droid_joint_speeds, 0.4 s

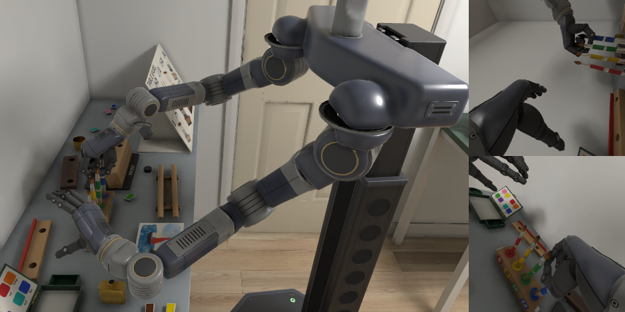R joints 47 57 -81 91 45 -50 20, 591 -128 133, 17 12 -98, 90 38 20, 0, tips 17 41 104, 19 50 107, 7 45 62, -10 43 56, -22 42 51. L joints -40 39 81 77 62 -79 -135, 631 103 180, 88 -32 -35, -3 69 -72, 96, tips 15 12 123, 21 -106 124, 4 -106 125, -13 -107 122, -28 -104 102. Torso joints 606. Base. Camera 410 777 788, -17 -82 -54, -98 16 7

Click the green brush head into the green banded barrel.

[0.00, 0.00, 0.00, 0.00, 0.00, 0.00, 0.00, 0.93, -0.011, -0.074, 0.030, -0.015, 0.078, 0.031, 0.000, -0.008, 0.021, 0.000, -0.009, 0.022, 0.001, -0.008, 0.017, 0.00, 0.00, 0.00, 0.00, 0.00, 0.00, 0.00, 0.00, 0.000, 0.000, 0.000, 0.000, 0.000, 0.000, 0.000, 0.000, 0.000, 0.000, 0.000, 0.000, 0.000, 0.000, 0.000, 0.000, 0.000, 0.000, 0.000]
